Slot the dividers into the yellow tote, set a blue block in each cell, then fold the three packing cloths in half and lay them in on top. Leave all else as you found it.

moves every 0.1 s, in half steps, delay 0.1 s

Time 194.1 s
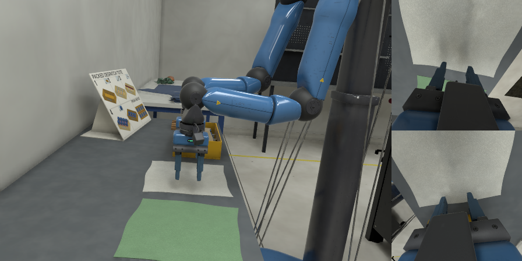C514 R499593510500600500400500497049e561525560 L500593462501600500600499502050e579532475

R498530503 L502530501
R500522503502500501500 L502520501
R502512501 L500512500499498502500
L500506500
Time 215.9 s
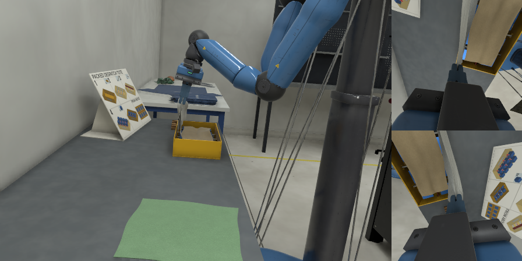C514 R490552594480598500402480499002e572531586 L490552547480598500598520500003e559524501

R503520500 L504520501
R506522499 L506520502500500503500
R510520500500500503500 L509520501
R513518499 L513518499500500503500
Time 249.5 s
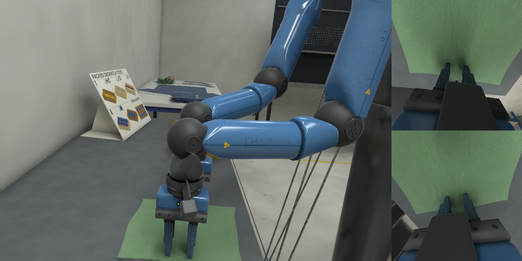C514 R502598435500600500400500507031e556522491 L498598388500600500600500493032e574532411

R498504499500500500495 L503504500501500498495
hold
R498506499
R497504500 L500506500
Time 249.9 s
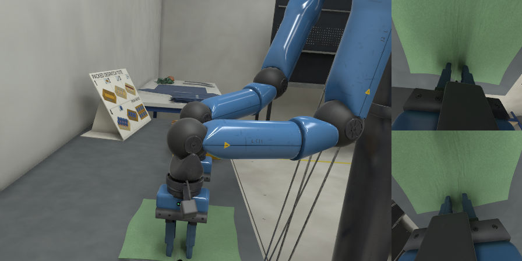C514 R502598435500600500400500507027e556522491 L498598388500600500600500493027e574532411

R497504500500500500495 L500506500500500500495
hold
hold
R500502500
R500502500499500502495 L503506500501500498494
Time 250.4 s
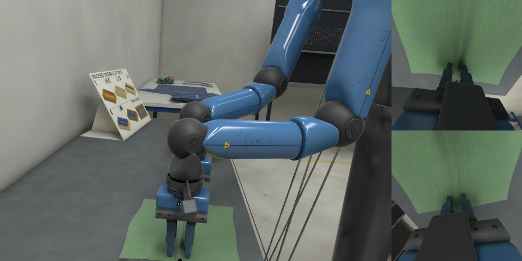C514 R501598435500600500400500507023e556522491 L498598388500600500600500493023e574532411

R498504499
hold
hold
R498502499500500500494 L500506500501500498495
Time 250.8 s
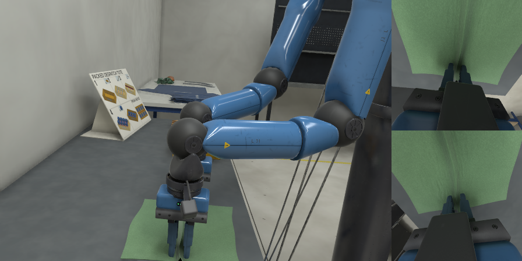C514 R502598435500600500400500507013e556522491 L498598388500600500600500493014e574532411

hold
hold
R500504500 L503506500500500500500
R500504500500500500494 L503506500500500500493
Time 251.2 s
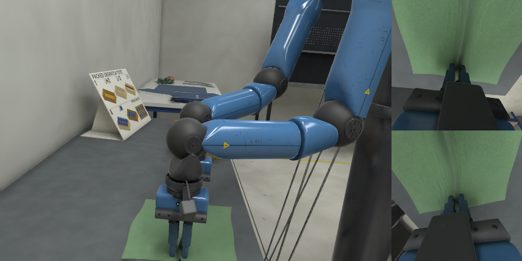C514 R501598435500600500400500507013e556522491 L498598388500600500600500493014e574532411

R500504500500500500493 L503506500500500500493
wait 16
L500504500
hold
L500506500
hold
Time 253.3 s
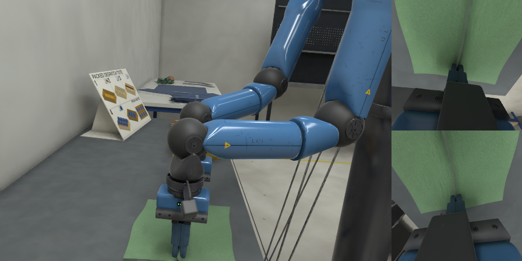C514 R501598435500600500400500507003e556522491 L498598388500600500600500493004e574532411

hold
L502504501501500498500
R499506502
L500506500501500498495
R500504500
hold
L500504500500500500500
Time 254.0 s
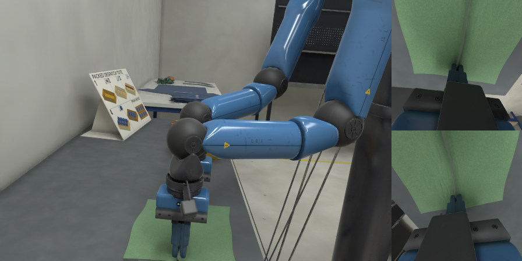C514 R501598435500600500400500507003e556522491 L498598388500600500600500493003e574532411

hold
L502506501
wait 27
R499502502 L500504500
R499500502 L500502500
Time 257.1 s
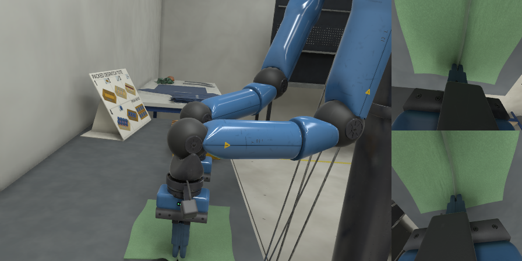C514 R501598435500600500400500507003e556522491 L498598388500600500600500493003e574532411

R500498500500500500495 L502500501
R500496500 L502498501
hold
R500498500
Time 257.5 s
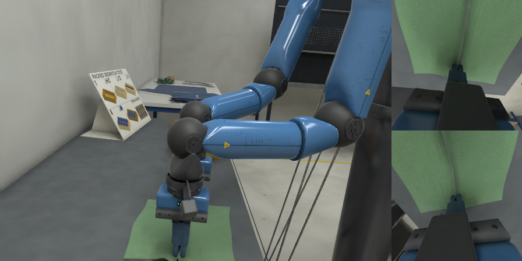C514 R501598435500600500400500507002e556522491 L498598388500600500600500493003e574532411

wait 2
R500496500 L500496500
R500492500 L500492500
R500484500 L500484500
R500476500 L500478500
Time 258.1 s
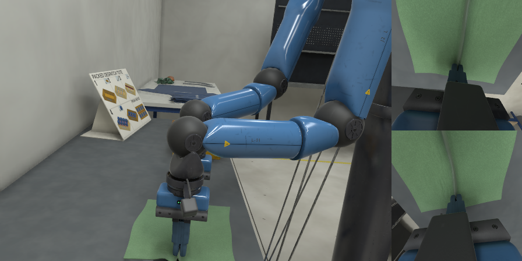C514 R501596435500600500400500507002e557522491 L498597388500600500600500493003e574532411

R500472500 L502472501
R501468498 L500468500
R501466498 L500468500
R498466499 L500468500
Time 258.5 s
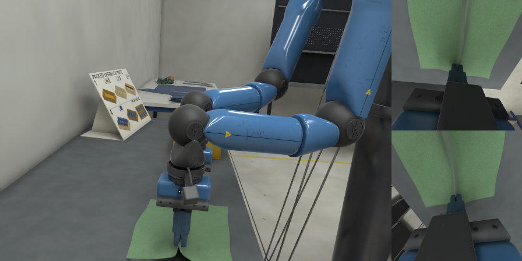C514 R501589435500600500400500507002e557523492 L498590388500600500600500493003e575532411

R498468499 L500468500
R498468499 L499468502
R500468500502498501500 L499466502
R498466499 L499466502500500503500
